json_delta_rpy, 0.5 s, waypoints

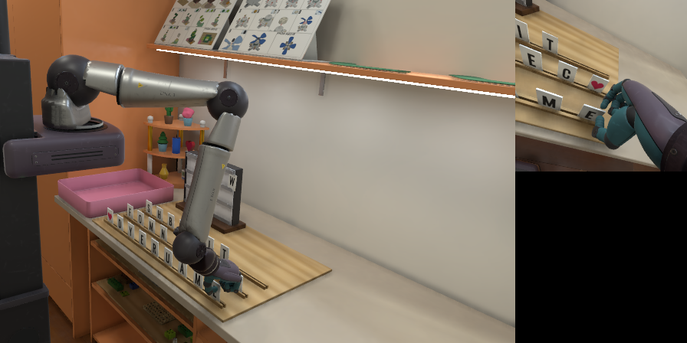R 350 -218 48, 11 22 -97, 99 -10 9, 5, tips 17 32 106, 18 62 108, 6 43 74, -10 40 66, -21 39 60. Base. Camera -298 -1041 696, 64 71 -28, 75 -65 8

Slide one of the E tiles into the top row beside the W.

{"arm": {"position": {"x": 0.2, "y": 0.1, "z": 0.2}, "grip": 0.00, "thumb": {"thumb_x": 0.0, "thumb_y": 4.9, "thumb_z": 0.0}, "index": {"index_x": 1.3, "index_y": -10.0, "index_z": 0.3}, "middle": {"middle_x": 0.0, "middle_y": 0.1, "middle_z": 0.2}, "little": {"little_x": -0.6, "little_y": 0.1, "little_z": -0.5}}, "base": {"forward": 0.0, "left": -0.2, "turn_left": 0.0}}
